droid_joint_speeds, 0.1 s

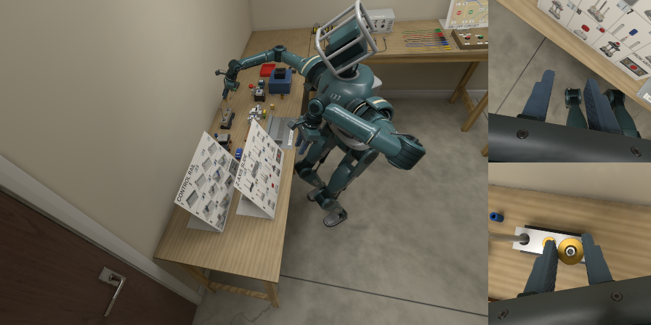R joints 72 83 -66 91 -103 68 22, 507 -535 998, 48 -11 -87, -22 -98 1, 28. L joints 137 59 -101 121 -69 91 51, 381 217 1160, 30 -6 -95, -19 -98 0, 35. Torso joints 382. Base. Camera 717 807 1912, -11 -64 -76, -92 35 -16

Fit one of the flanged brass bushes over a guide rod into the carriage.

[-0.31, 0.02, -0.16, 0.00, -0.08, -0.46, 0.10, 1.00, 0.00, 0.00, 0.00, 0.00, 0.00, 0.00, 0.00, 0.68, 0.000, 0.000, 0.000, 0.00]
